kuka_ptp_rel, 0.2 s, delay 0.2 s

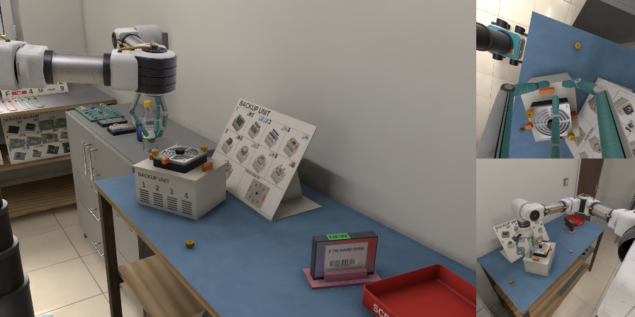R joints 86 29 -83 114 88 -95 96, 508 -15 1022, 0 1 -100, 98 -19 0, 32, tips 0 -22 199, 19 11 199, -19 11 199. Torso joints 416. Base. Camera -35 -1371 1463, 50 79 -35, 85 -53 1

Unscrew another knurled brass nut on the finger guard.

PTP_REL {A1 -0.08, A2 4.38, A3 0.50, A4 3.55, A5 0.35, A6 -0.08, A7 19.06}
